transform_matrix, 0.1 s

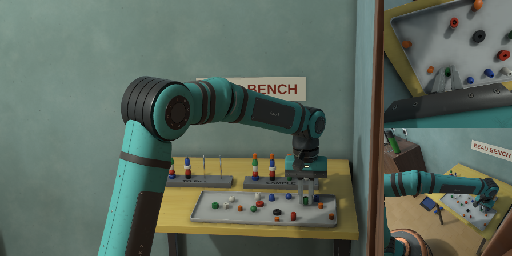R 520 -580 25, 0 0 -100, 31 95 0, 13. Camera -1025 -99 757, 95 -11 -30, -13 -99 -5
matrix: -0.952 0.306 -0.002 0.520 0.306 0.952 0.002 -0.580 0.003 0.001 -1.000 0.025; gripper: 0.013

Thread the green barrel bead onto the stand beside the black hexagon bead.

matrix: -0.952 0.306 -0.002 0.533 0.306 0.952 0.002 -0.566 0.003 0.001 -1.000 0.060; gripper: 0.010
